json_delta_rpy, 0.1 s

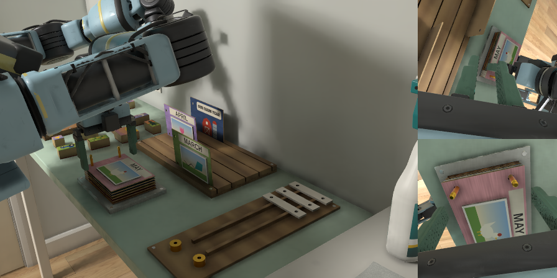R 377 53 844, 1 1 -100, 100 3 1, 110. L 549 80 993, -32 -56 -77, -87 -16 47, 24. Base. Camera 40 -853 1278, 52 76 -39, 81 -58 -5

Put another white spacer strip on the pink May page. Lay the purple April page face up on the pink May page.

{"right": {"position": {"x": 2.1, "y": -15.3, "z": 5.4}, "rotation": {"roll": 0.0, "pitch": 0.0, "yaw": 3.3}}, "left": {"position": {"x": 0.1, "y": 0.4, "z": -0.1}}}
